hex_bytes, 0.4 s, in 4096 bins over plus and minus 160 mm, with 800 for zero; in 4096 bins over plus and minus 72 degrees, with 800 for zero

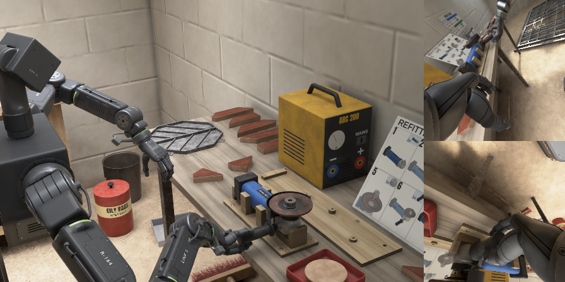R 53 810 1177, 89 -1 46, -15 94 31, 34, tips 13 16 105, 20 62 106, 5 62 106, -8 34 56, -18 33 50. L -218 792 1507, 0 100 0, -84 0 55, 62, tips 13 -2 104, 17 -76 105, 3 -77 105, -10 -77 102, -23 -76 91. Base. Camera 856, -2 41 91, 100 5 0

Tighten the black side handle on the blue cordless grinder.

8038057FF800800800C5F7F487F80080078680080078D8018008008008008008008008008008008008003AC800800800800800800800800800800800800800800800800800800
